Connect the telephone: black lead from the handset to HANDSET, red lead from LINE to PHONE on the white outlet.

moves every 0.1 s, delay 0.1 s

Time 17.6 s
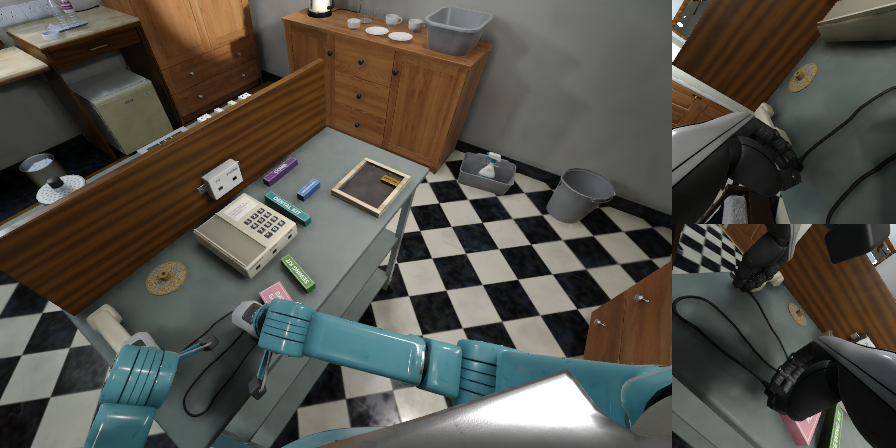C549 R466650307506599509417500555010t515534624i524559626m508559626e554609275 L421649290494599492579500438010t515466624i524441626m506441626e433612206

R518473509500482500500 L508475538500521501500
R521483510500479500500 L509484546499524501500
R521491510500478500500 L510488548499525500500
R518496509499478500500 L512490549500525500500
R516497507499478500500 L513491549500525500500
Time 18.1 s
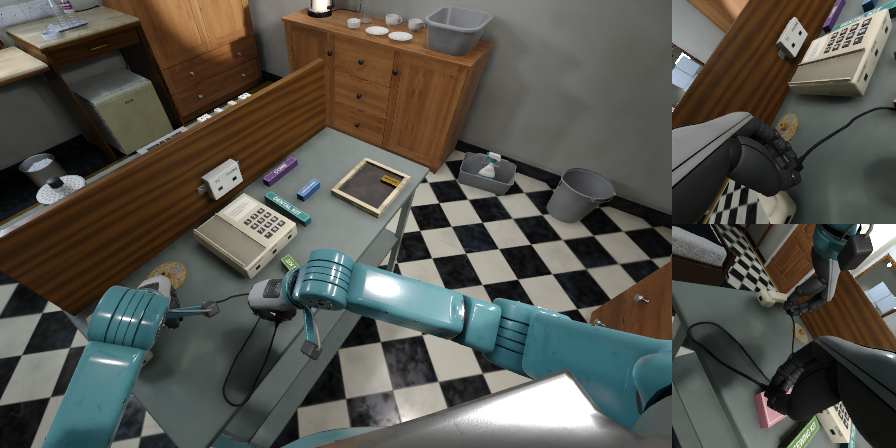C549 R476640312502599511403499523010t515534624i524559626m508559626e567603287 L425637311490599494548500412010t515466624i524441626m506441626e425611223

R513497506499477500500 L517491548500524500500
R511497506500477500500 L520492548501523500500
R508497506500478501500 L523492547501522500500
R505497504499478500500 L525492545501521500500
R501497503499478500500 L526492544501521500500e496478541
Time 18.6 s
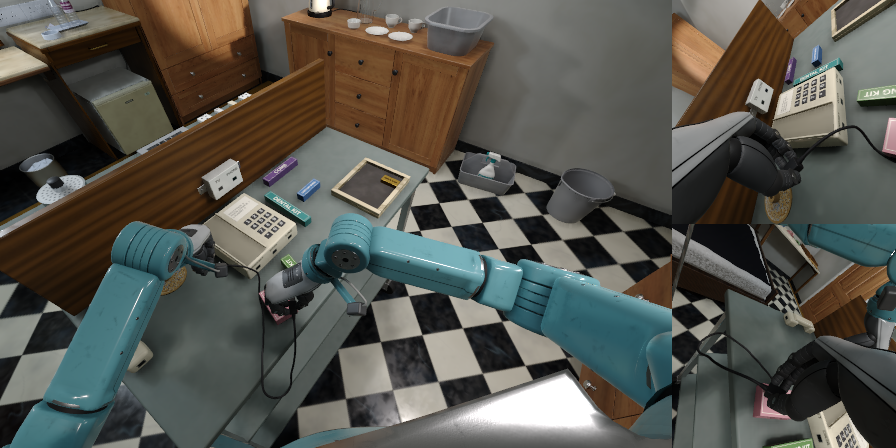C549 R481638315497599510402499482010t515534624i524559626m508559626e575594298 L435632337487599499507500400010t515466624i524441626m506441626e422605245

R499497503499478500500 L527493544500520500500e493472542
R498497502500479500500 L525494541500519500500e496470540
R498497502500481500500 L524494538501517499500e505473535
R499498501500486500500 L518495529501513499500
R499498501500491500500 L512497519500509499500
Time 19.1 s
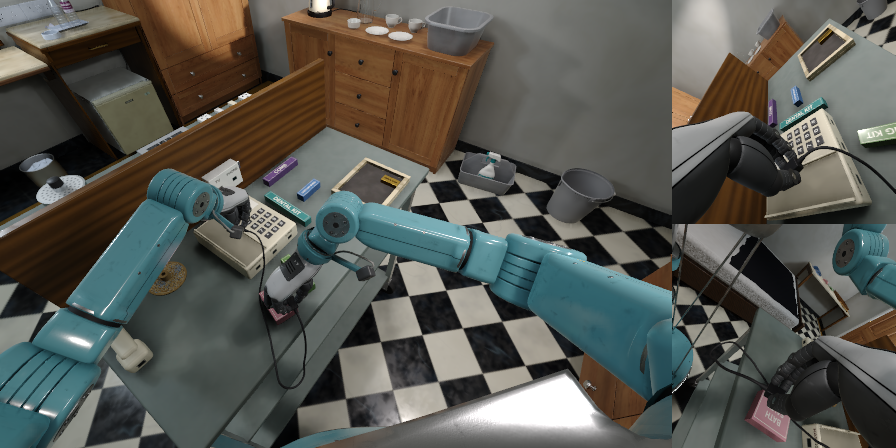C549 R481636316494599508415499447010t515534624i524559626m508559626e570588304 L448629359486599504473500404010t515466624i524441626m506441626e422591266

R499499500500495500500 L506499509500505500500
R499500500 L502499503
L501500501
hold
hold
